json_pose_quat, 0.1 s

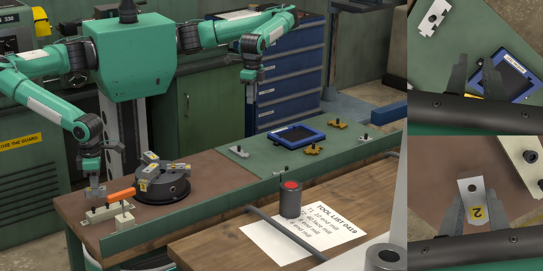R 637 -353 57, 1 1 -100, 94 -34 0, 27. L 501 291 184, -1 0 -100, -59 81 0, 20. Camera 2175 -732 937, -82 40 -42, 45 89 -3
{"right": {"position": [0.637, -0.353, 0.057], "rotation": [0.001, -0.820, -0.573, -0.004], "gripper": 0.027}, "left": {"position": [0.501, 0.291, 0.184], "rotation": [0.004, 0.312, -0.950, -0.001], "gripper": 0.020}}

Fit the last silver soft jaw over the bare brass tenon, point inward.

{"right": {"position": [0.644, -0.308, 0.113], "rotation": [0.001, -0.822, -0.569, -0.003], "gripper": 0.001}, "left": {"position": [0.501, 0.292, 0.184]}}
